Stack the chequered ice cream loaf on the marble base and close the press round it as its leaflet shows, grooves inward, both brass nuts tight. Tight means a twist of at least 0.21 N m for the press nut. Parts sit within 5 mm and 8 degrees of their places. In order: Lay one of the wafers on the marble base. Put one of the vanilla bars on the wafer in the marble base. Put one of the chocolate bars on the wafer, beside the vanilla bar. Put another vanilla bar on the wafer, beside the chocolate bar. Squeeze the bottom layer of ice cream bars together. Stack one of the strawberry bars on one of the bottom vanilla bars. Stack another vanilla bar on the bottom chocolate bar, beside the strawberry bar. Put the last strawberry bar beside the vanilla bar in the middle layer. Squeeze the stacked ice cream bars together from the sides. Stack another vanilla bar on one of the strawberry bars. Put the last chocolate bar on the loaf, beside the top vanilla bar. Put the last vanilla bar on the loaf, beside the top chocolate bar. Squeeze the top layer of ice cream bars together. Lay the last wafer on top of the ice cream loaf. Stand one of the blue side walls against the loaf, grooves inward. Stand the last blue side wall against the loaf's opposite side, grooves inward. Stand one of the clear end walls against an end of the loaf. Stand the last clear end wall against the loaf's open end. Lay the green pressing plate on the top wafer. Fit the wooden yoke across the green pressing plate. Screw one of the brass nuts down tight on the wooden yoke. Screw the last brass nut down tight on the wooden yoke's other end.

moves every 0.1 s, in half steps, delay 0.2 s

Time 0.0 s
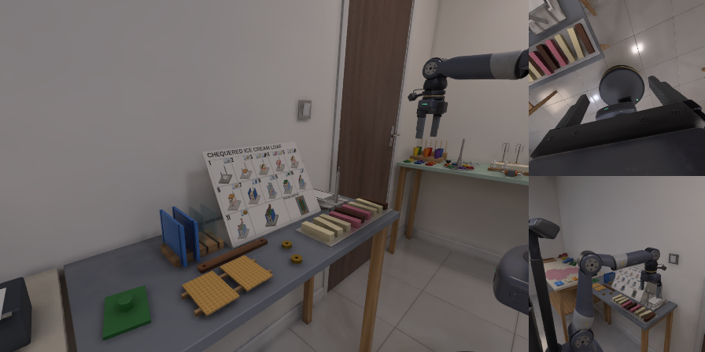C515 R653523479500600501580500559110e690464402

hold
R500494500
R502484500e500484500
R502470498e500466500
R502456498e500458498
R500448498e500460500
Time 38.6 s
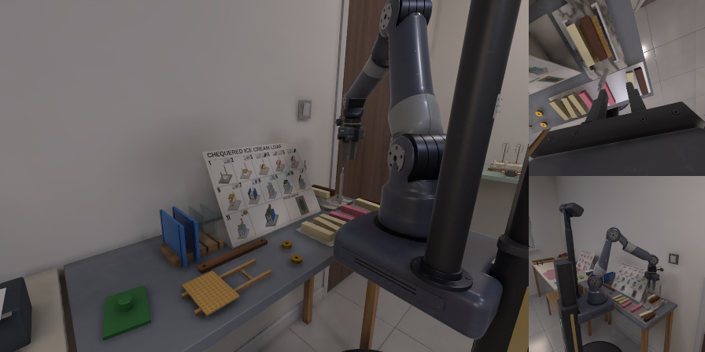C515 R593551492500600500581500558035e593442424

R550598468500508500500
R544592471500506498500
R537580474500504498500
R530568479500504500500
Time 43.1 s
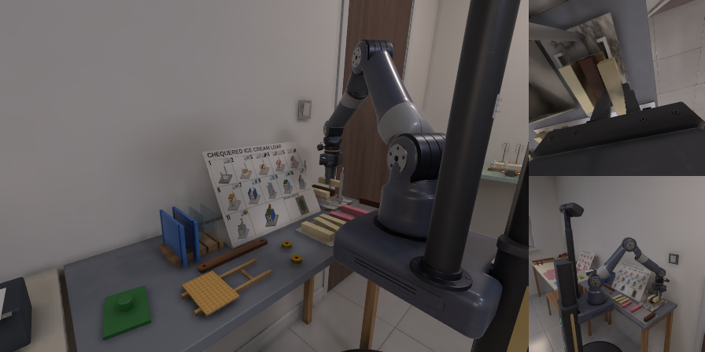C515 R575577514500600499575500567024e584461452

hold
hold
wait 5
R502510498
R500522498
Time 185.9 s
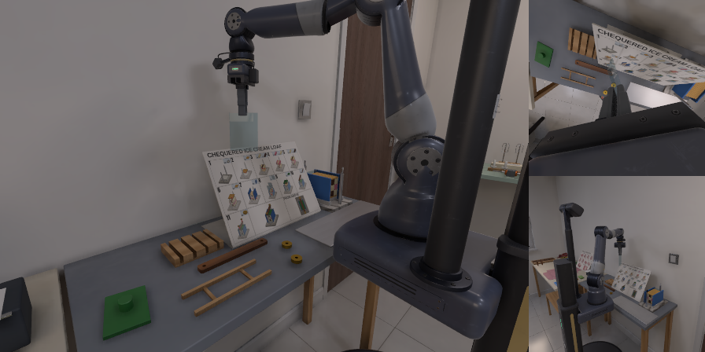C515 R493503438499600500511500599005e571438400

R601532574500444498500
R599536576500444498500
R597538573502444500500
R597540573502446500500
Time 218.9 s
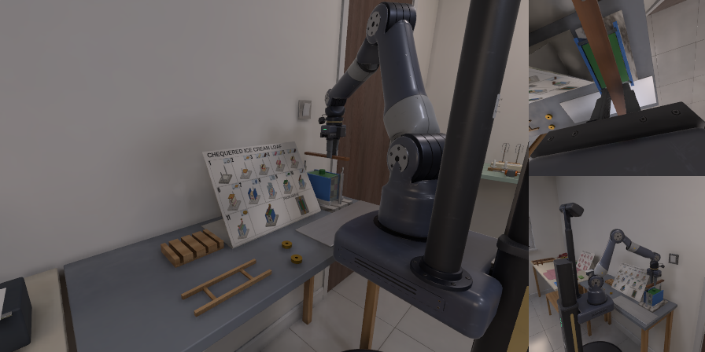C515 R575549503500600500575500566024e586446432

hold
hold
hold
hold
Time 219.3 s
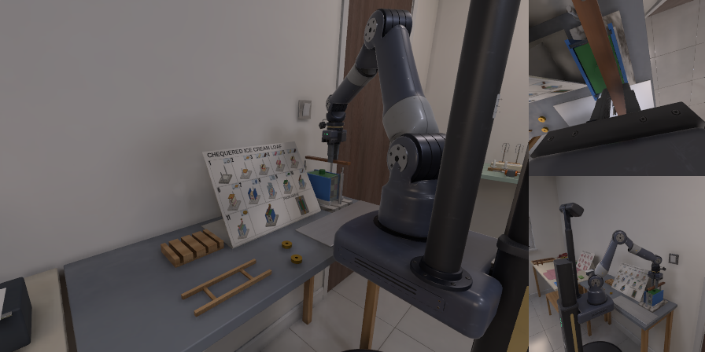C515 R575551504500600500575500566024e586447434

hold
hold
hold
R500500498
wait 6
R493500493
R488502488
R485502483
R485502483
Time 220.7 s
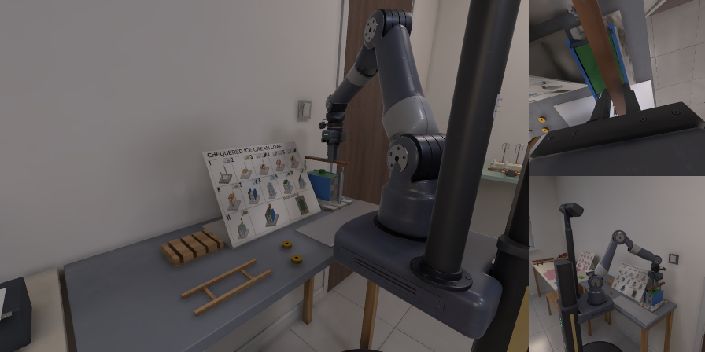C515 R574551503500600500575500566024e586447433

R488502488
R491502490
R497502495
R500504498
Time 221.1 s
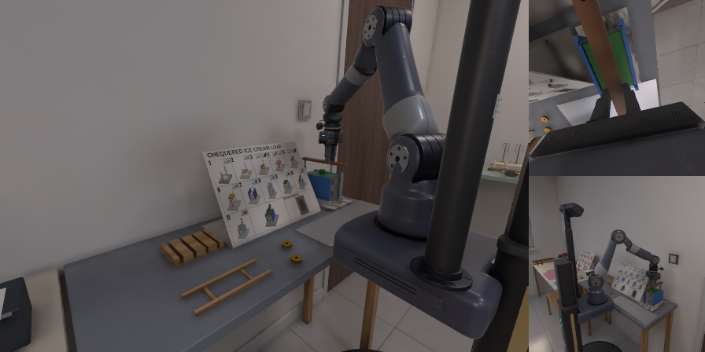C515 R571552501500600500575500566024e585446432

R502506500
R500508498
R500506498
hold
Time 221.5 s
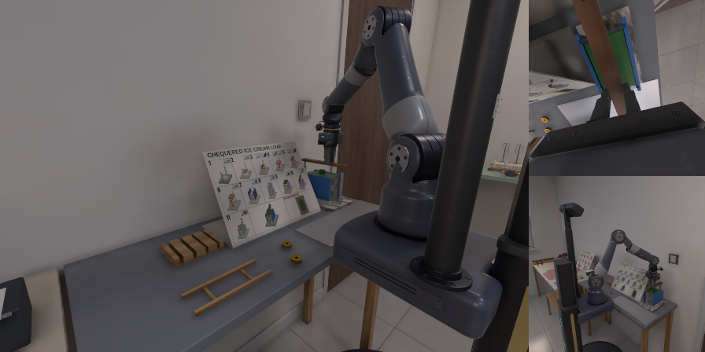C515 R571554500500600500575500566024e584446432

hold
R502510500
R502522500
R500526498
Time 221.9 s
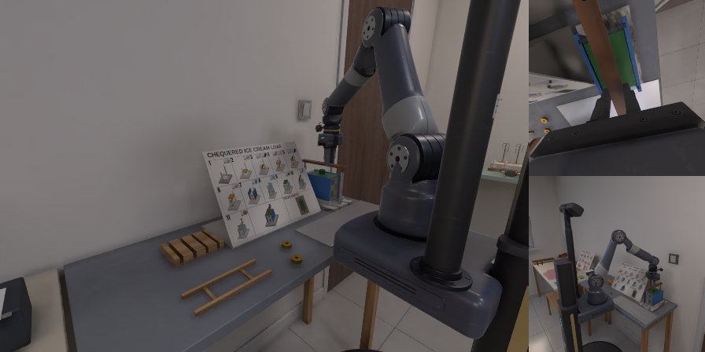C515 R571555500500600500575500566024e584447433

R500520498
R500510498
hold
hold
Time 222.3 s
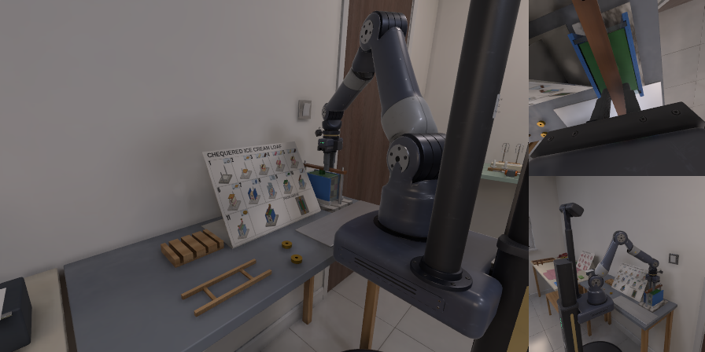C515 R571559500500600500575500566024e584448435

R502502498500498500511
hold
hold
R500498500
R500496500
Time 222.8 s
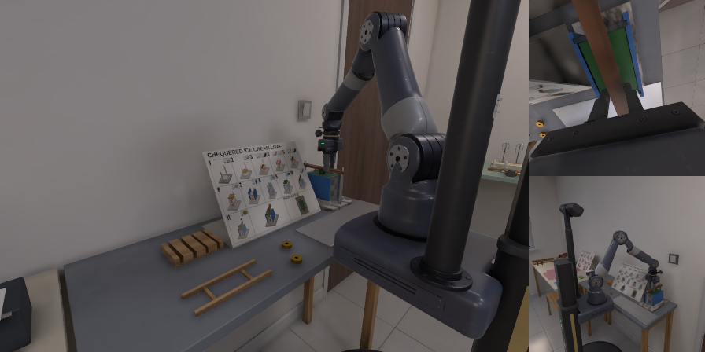C515 R571560500500600500574500567035e584448435

R500486498
R500474498
R497470493
R493472483500498500512
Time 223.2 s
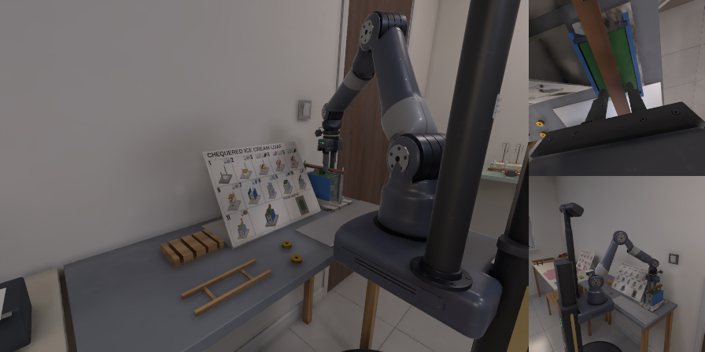C515 R571558500500600500574500567035e584447434

R482482452500492500500
R470492424500486500500
R460500400500482500500
R454506389500480500500
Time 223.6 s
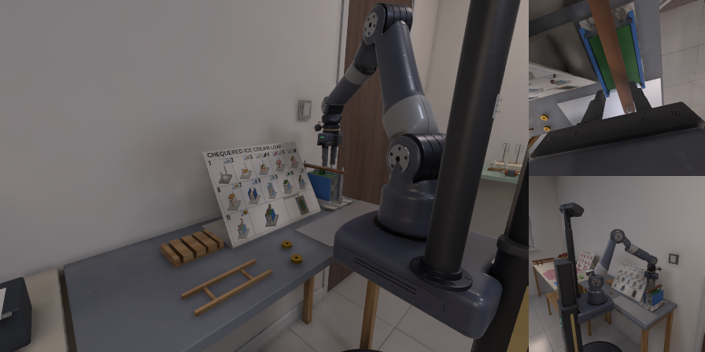C515 R567553491500600500570500571047e584443425

R453512384500478500500
R453518382500478502500
R453524384500480502500
R454528387498480500500
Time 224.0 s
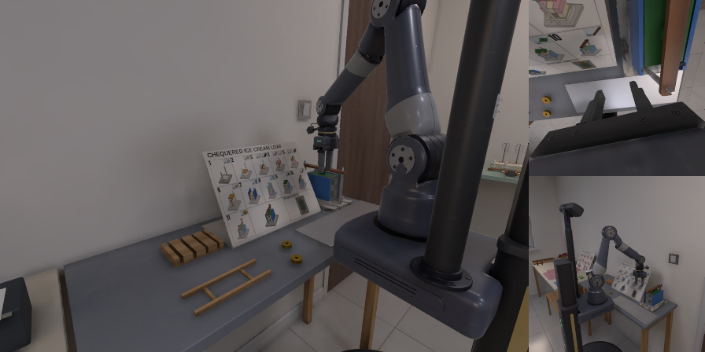C515 R557555469500600501560499580047e582438411

R456534389498480500500
R456538391500480502500
R455544393500480502500
R455548393498480502500
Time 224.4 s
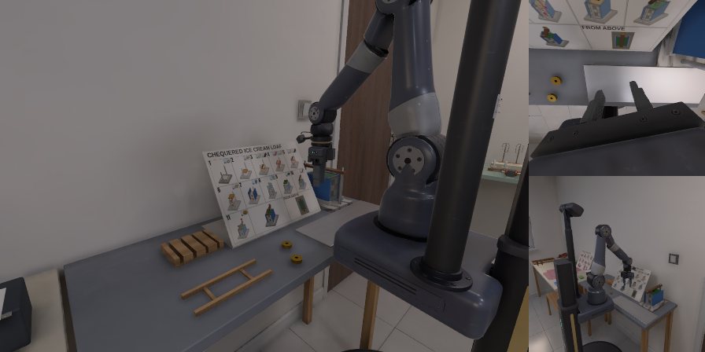C515 R546563441500600501545499589047e580437403

R455550395498480502500
R455550393498480500500
R457548397498480500500
R458546403498482502500
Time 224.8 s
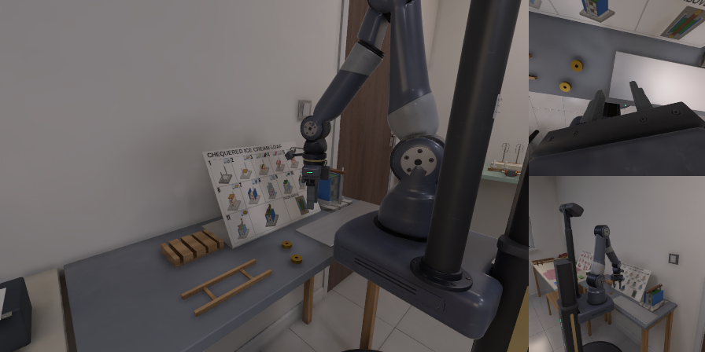C515 R536574418501600501531499595047e568439401

R464540415498484502500
R470536426498486502500
R476528441500490502500
R479522454500492502500
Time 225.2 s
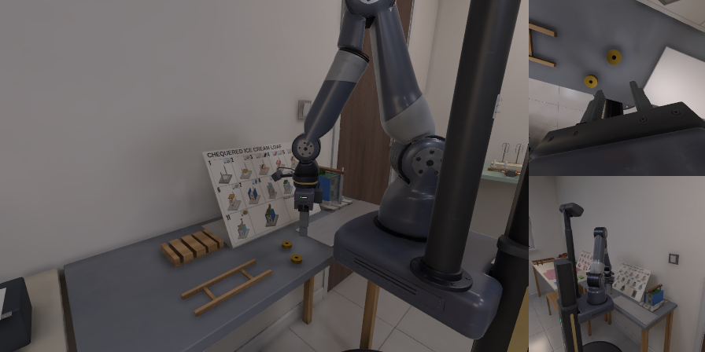C515 R528583399501600501518499598047e554444394

R485514469
R491508482498498500500
R497504493498498500500
R500502498
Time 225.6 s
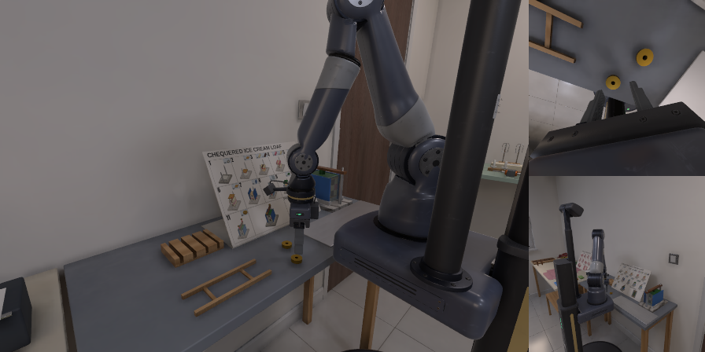C515 R525586391500600501515499599047e548446390

hold
hold
hold
hold
hold
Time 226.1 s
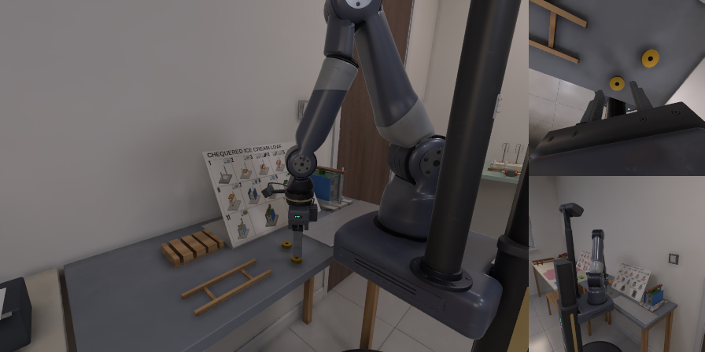C515 R524587391500600500514500599047e548447390

R504498503
hold
R502500502
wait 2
R500512502500500502492
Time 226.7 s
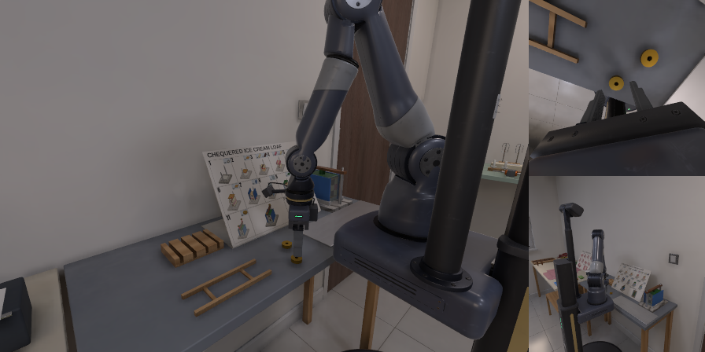C515 R525587391500600500514500599047e548447390

R500526502
R500532500
R498532500
R500524502
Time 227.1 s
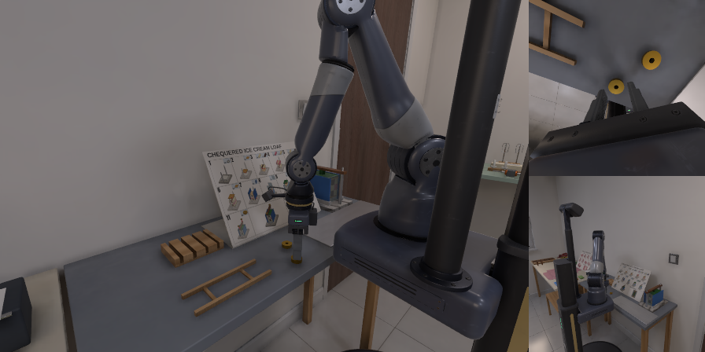C515 R524591391500600500514500599039e542450390

R502514502500500500484
hold
hold
R502500500
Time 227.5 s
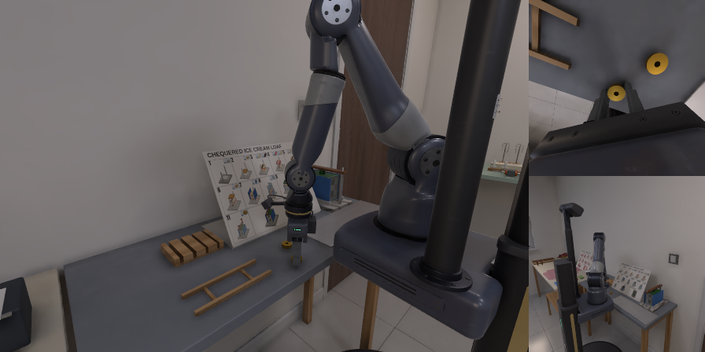C515 R524595391500600500514500599028e538453390

hold
R502500500500500500494
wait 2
R502486502
R507472509
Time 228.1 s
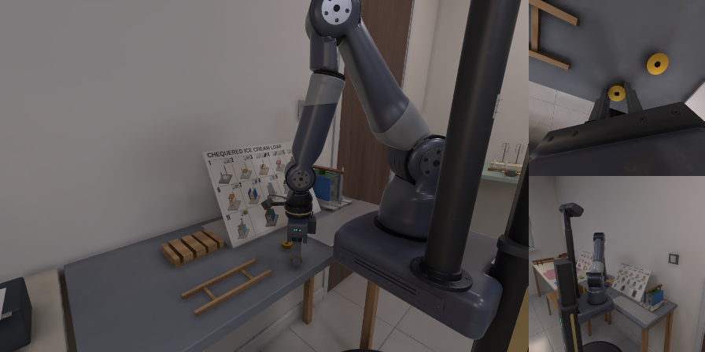C515 R524595391500600500514500599028e538453390

R519462530500494500500
R534454552500488500500
R544446574500484500500
R550438588500482500500
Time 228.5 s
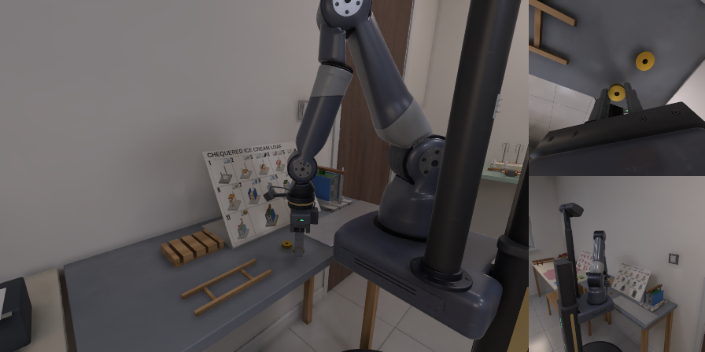C515 R528588397500600500510500600028e548447394

R553436592500482500500
R555434595500480500500
R555434595502480498500
R555436595502480498500
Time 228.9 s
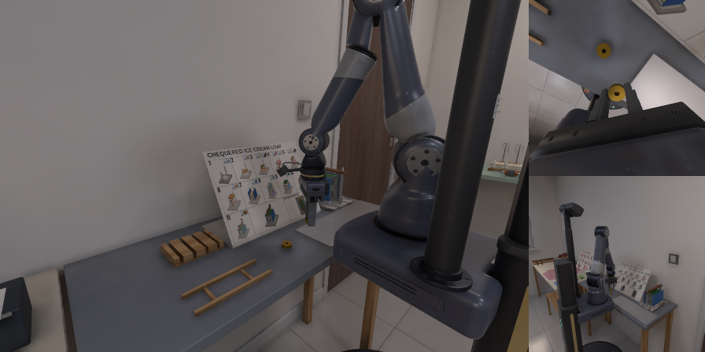C515 R539574417499600499495501600028e570438401

R555436595502480498500
R555440597502480498500
R556444599502480498500
R558450601500480498500
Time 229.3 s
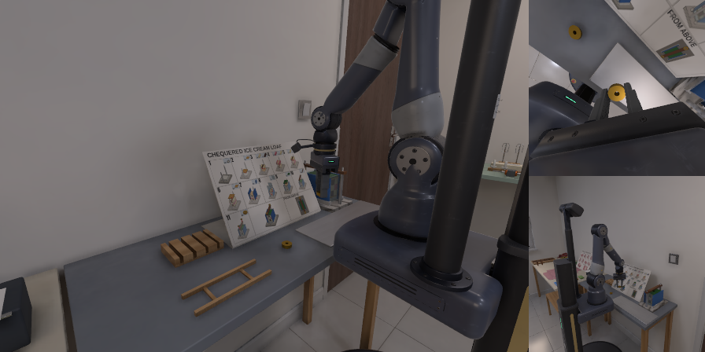C515 R551560438499600500480500598028e585435398

R557456603500478498500
R559464605502478498500
R559474605502478498500
R556486601500478498500
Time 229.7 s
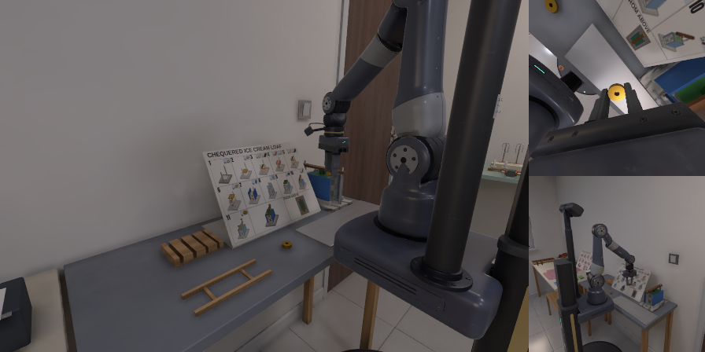C515 R563550460499600500465500594028e588436401

R550498590500482498500
R543506578502484500500
R534508563502488500500
R526508547502490498500
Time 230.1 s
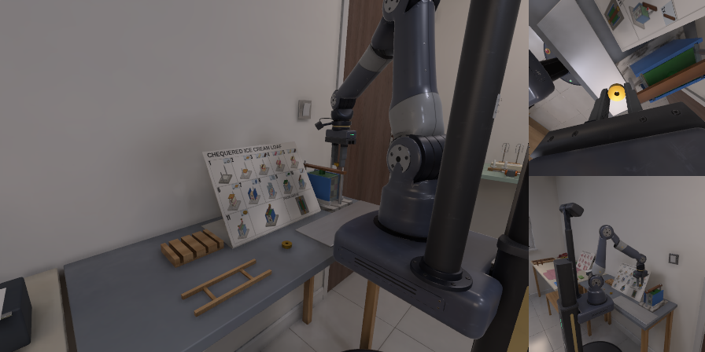C515 R574549479499600500452500588028e588438414

R517506531500492498500
R511502518500496500500
R505500509
R502500502
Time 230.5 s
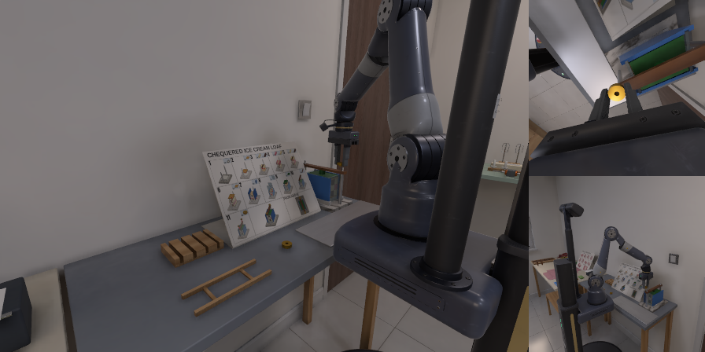C515 R579551486500600500447500585028e589440420

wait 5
R498498498
hold
hold
hold
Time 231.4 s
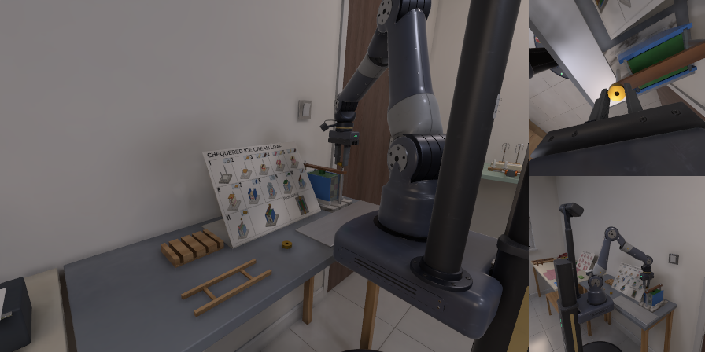C515 R579551487500600500447500585028e589440420

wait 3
R508502503500496500500
R513506506500490500500
R515506509500490500500
R511506506500488500500
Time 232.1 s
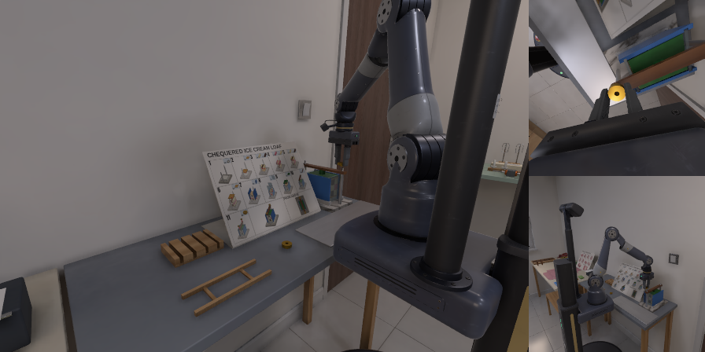C515 R580551487500600500444500583028e589441421

R506504503500472500500
R502504500500454500500
R502504500500444500500
R500504500500442500500
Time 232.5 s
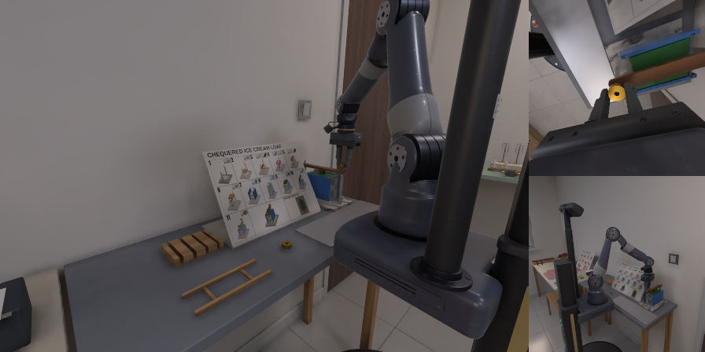C515 R581553488500600500428500569028e589441423

R500506498500442500500
R502508498500444500500
R500508500502456500500
R502508500502470500500
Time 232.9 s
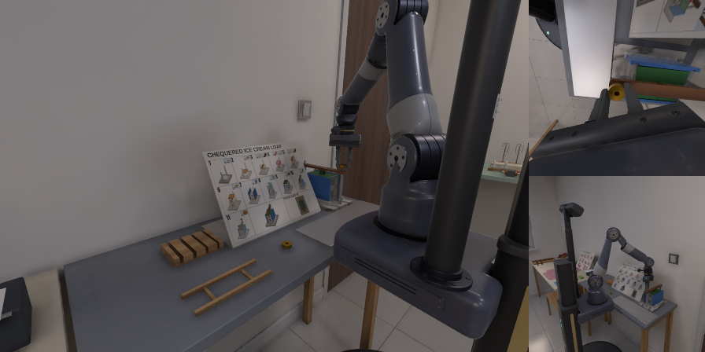C515 R581554488500600500405500532028e589442424

R502508498500478500500
R502508498500480500500
R502506500500486500500
hold
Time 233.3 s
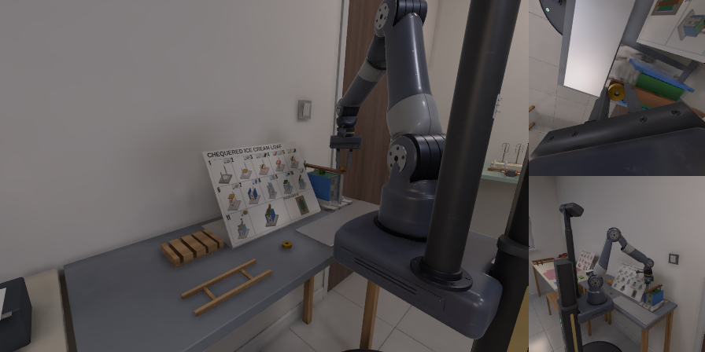C515 R581555488500600500401500511028e589442424

hold
R502506500500550498500
R502506498500600498500
R502506498500618498500
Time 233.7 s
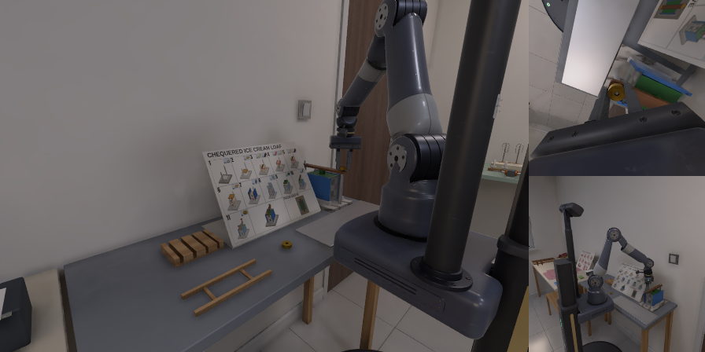C515 R581555488500600500403500525028e589442425

R502506498500620498500
R502506498500622498500
R502506498498620500500
R502506498498620500500
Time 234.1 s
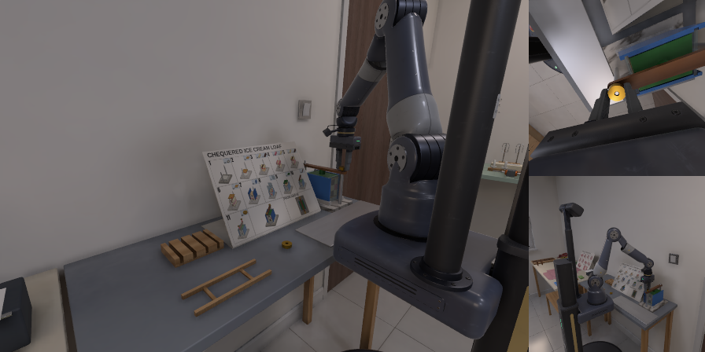C515 R581555488500600501458499591028e589442424

R502506498498620498500
R502506498498622498500
R502506498500622500500
R502506498500620500500
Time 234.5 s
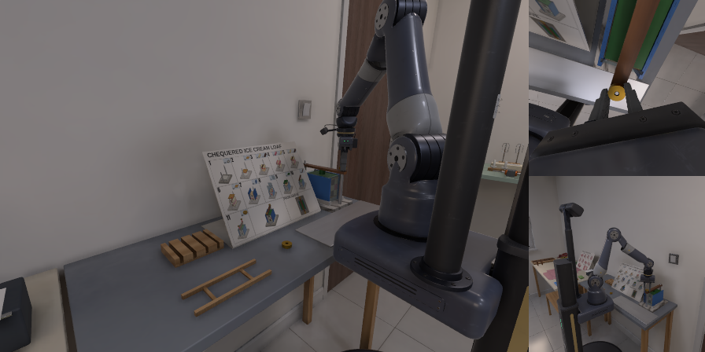C515 R581556488500600500554500584028e589442424

R502506498498622500500
R500506498498620500500
R500506498500622498500
R500506498500622498500
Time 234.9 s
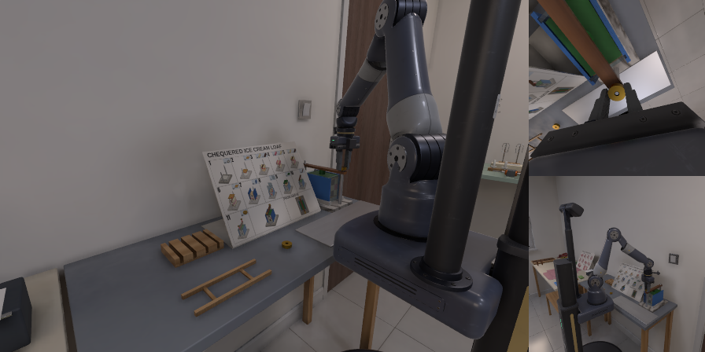C515 R581556488500600500598500521028e589442424

R500504498500622500500
R500504498500620500500
R500504498498622500500
R500504498500622500500
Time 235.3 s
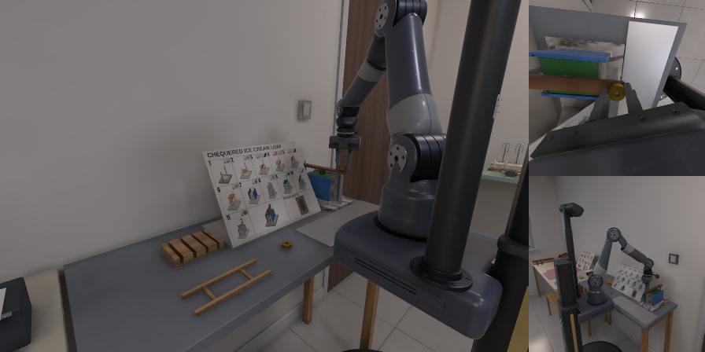C515 R581556488500600501578500437028e589442424

R500504498500620500500
R500504498500620500500
R500504498500622500500
R500504500498622500500
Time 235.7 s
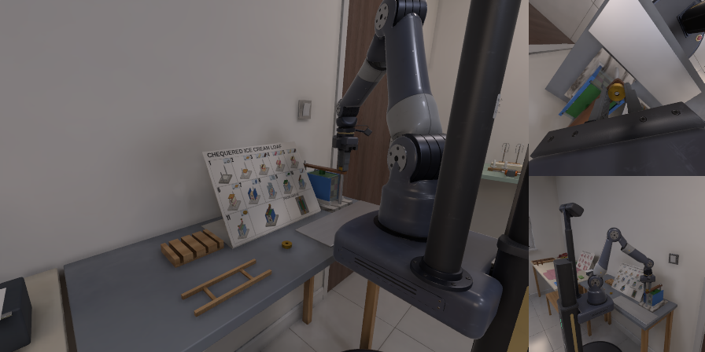C515 R581556488500600500499500400028e589442424

R500504500498622500500
R502504500500622498500
R502506500500612498510
R502506500500570500508
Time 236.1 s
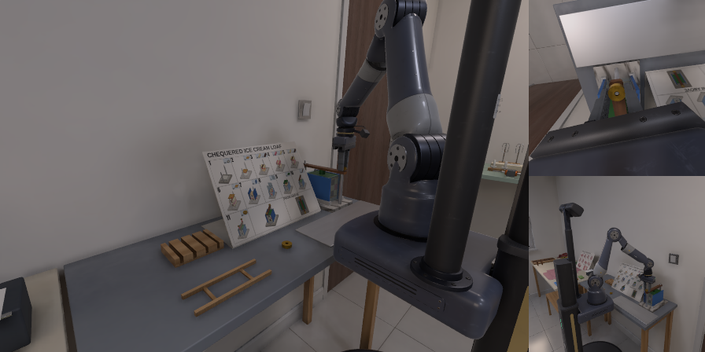C515 R581556488500600500421500438028e589442425

R502504500500526500500
hold
R500498498500494498500
R500498498500452500500
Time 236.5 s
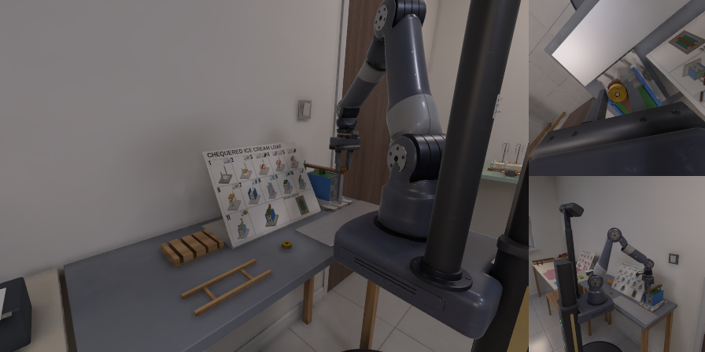C515 R581556489500600500406500465036e589442425

R500498498500406500500
R500498500500386500500
R500498500500382502500
R500498498500380502500
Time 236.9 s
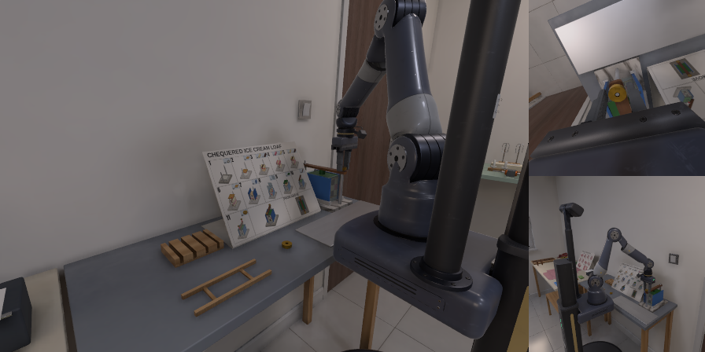C515 R581556488500600500440500420036e589442425

R500498498500380502500
R500500498500384500500
R500500500500382500500
R500500500500380502500
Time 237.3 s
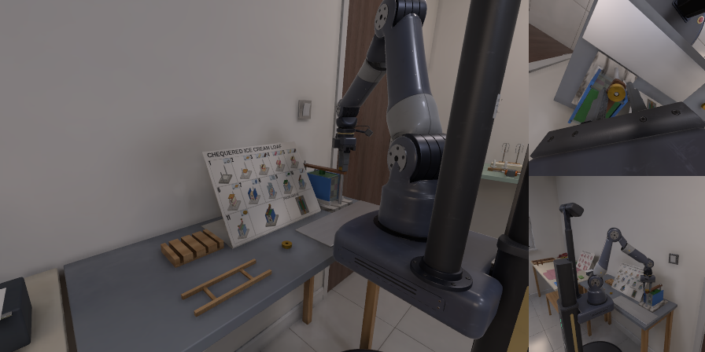C515 R581556488500600500525500403036e589442425

R500500500500380502500
R502498498500382500500
R500498498500382500500
R500500500500382502500
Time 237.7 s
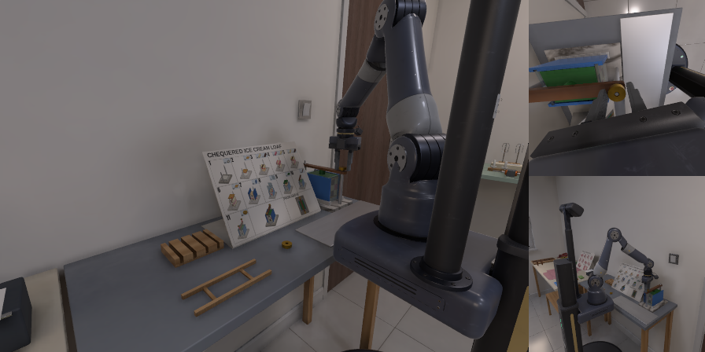C515 R581556488500600500595500470036e589442425

R500500500500380502500
R502500498500380500500
R500498498500380500500
R500498500500382500500
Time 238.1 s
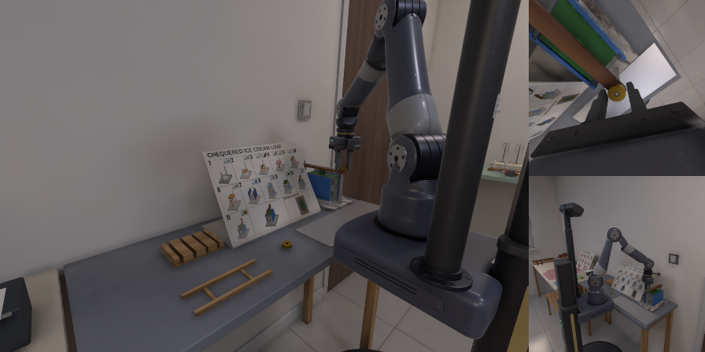C515 R581556488500600500588500547036e589442425

R500500500500382500500
R500500500500382502500
R500500498500384502500
R502500498500382500500
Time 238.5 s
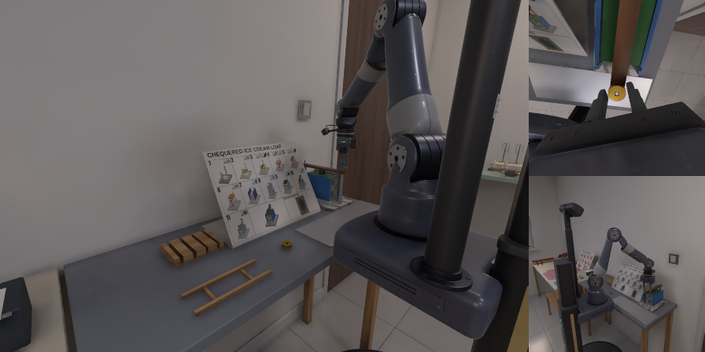C515 R581556488500600500519500598036e589442425

R502500500500380500500
R500498500500382502500
R500498500500382502500
R500498498502380500500
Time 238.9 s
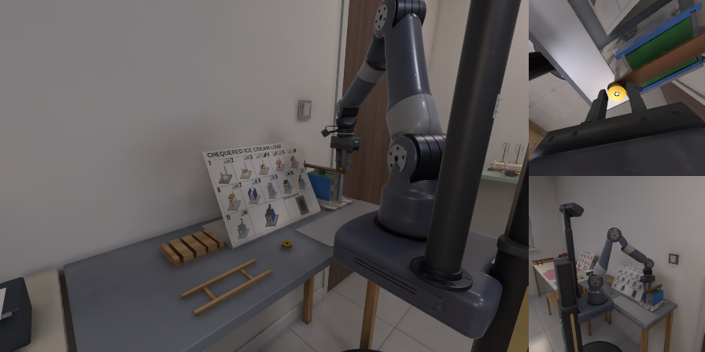C515 R581556488500600499435500576036e589442425

R500500498502390500488
R500500498500432500500
hold
R502500500500496500500
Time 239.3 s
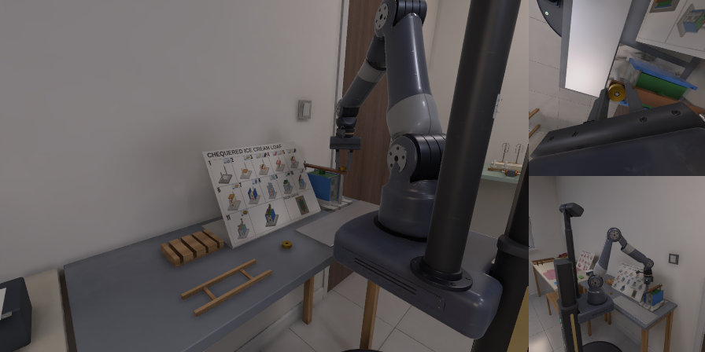C515 R581556488500600500401500512029e589442425

hold
R502500500500500500493
R502500500500502500504
hold
hold
